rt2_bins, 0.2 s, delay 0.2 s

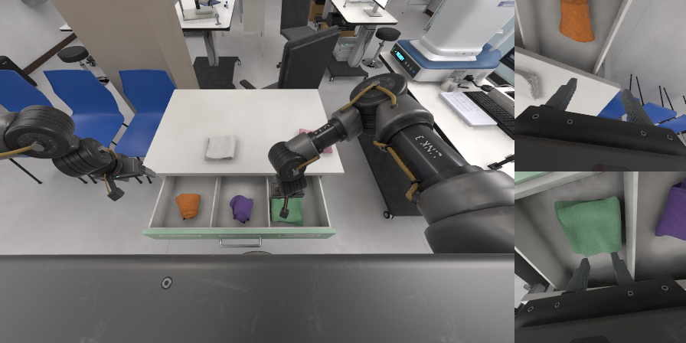R 403 -113 802, 21 -8 -97, 0 100 -8, 39. L 425 411 920, 32 5 -95, -17 98 0, 80. Base. Camera 120 0 1435, 53 0 -85, 0 -100 0

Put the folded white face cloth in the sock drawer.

0 135 121 143 125 126 129 156 128 128 128 128 128 128 70 128 128 128
